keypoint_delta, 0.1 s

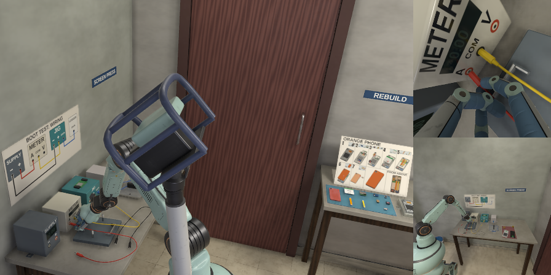R -507 1163 1393, -63 76 15, 74 65 -17, 13, tips 0 25 108, 6 2 145, -11 4 146. Base. Camera 2006, 3 43 90, 100 -8 0

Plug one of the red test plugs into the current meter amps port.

R498500500508507497489491502t500500499i486497492m509498496 B500500500
